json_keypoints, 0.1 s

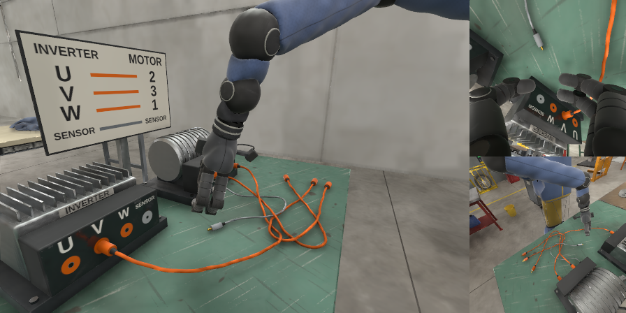R 764 -1 126, 35 12 -93, -78 58 -22, 37, tips 0 -32 159, 15 27 160, -15 27 160. Base. Camera 360 299 389, 67 -68 -30, -71 -70 1
{"arm": {"points": [722.0, -15.3, 237.7, 786.4, -17.8, 132.5, 741.7, 15.6, 119.9], "thumb": [0.0, -32.4, 159.0], "index": [15.2, 27.2, 160.0], "middle": [-15.2, 27.4, 160.2]}, "base": [0.0, 0.0, 0.000]}

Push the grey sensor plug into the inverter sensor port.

{"arm": {"points": [743.3, -29.3, 227.4, 796.2, -34.4, 116.4, 749.7, -7.7, 106.5], "thumb": [0.0, -29.4, 159.0], "index": [15.2, 27.1, 160.1], "middle": [-15.2, 27.3, 160.3]}}
